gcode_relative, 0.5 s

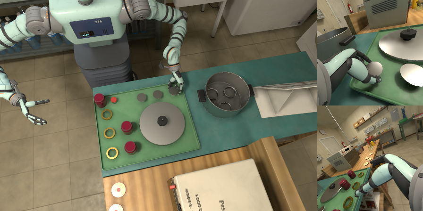R 461 -260 191, 14 95 -28, 99 -14 0, 81, tips 13 -10 103, 18 89 104, 3 90 105. L 389 360 30, 35 -36 -86, -76 -64 -4, 32, tips 13 -9 105, 13 -70 105, 5 -36 63. Base. Camera 896 135 1085, -38 11 -92, 20 98 3

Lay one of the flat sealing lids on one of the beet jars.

T2 G91 G1 X0.0 Y0.0 Z0.0 A0.0 B0.0 C0.0 S31.4
T2 M100 (thumb) -0.1 1.3 -0.2
T2 M100 (index) 0.0 -1.2 0.0
T2 M100 (middle) 0.0 0.0 -2.2
